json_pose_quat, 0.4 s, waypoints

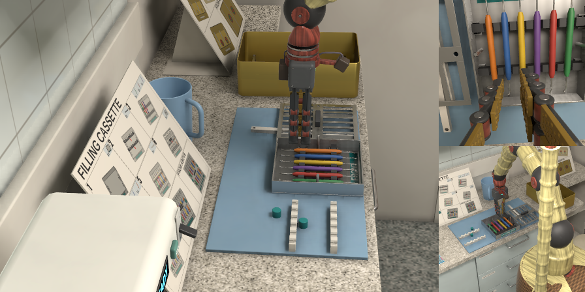R 617 -261 90, 1 0 -100, 27 96 0, 21. Camera 934 1060 884, -9 -85 -52, -99 13 -4
{"arm": {"position": [0.617, -0.261, 0.090], "rotation": [0.007, 0.139, 0.990, 0.002], "gripper": 0.021}}

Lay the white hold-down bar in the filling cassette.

{"arm": {"position": [0.644, -0.351, 0.089], "rotation": [0.019, 0.148, 0.989, -0.003]}}
